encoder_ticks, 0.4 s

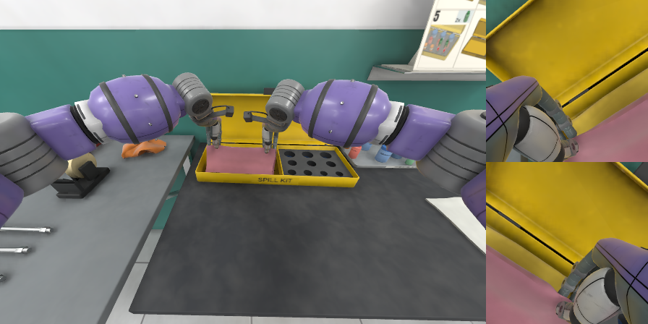R joints 124 28 -89 83 -122 72 -117, 665 -83 105, 1 0 -100, 100 -5 1, 1, tips 16 41 122, 21 58 125, 4 58 124, -12 53 122. L joints 123 29 -86 80 -120 70 -127, 678 91 116, 1 0 -100, -100 5 -2, 1, tips 17 -41 122, 21 -57 125, 4 -57 125, -13 -53 122. Torso joints 341. Base. Head 0 38. Camera 197 0 414, 79 0 -62, 0 -100 0
3454,2367,1031,2996,659,2870,718,1,16,41,122,21,58,125,4,58,124,-12,53,122,3443,2373,1072,2955,684,2840,600,1,17,-41,122,21,-57,125,4,-57,125,-13,-53,122,341,0,0,2048,2047,2480

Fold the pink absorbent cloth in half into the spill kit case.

3432,2329,1026,2902,653,2822,678,0,18,54,117,21,47,121,4,54,123,-12,54,121,3418,2326,1067,2843,681,2787,550,0,17,-55,117,20,-48,121,5,-53,123,-13,-53,122,341,0,0,2048,2047,2480
